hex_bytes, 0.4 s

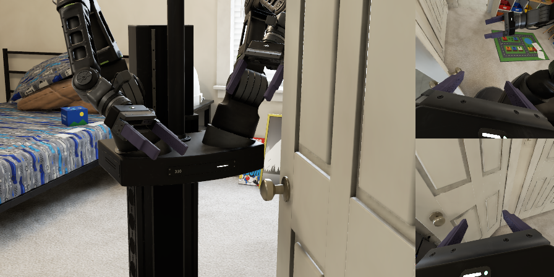R -84 296 1173, 73 46 -51, -51 -13 -85, 96. L 109 208 1448, -44 76 -47, -77 -5 64, 110. Camera 1311, 0 22 97, 100 -1 0

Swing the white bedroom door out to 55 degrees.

84158A945A2B6BB69129E86393555E800800801000
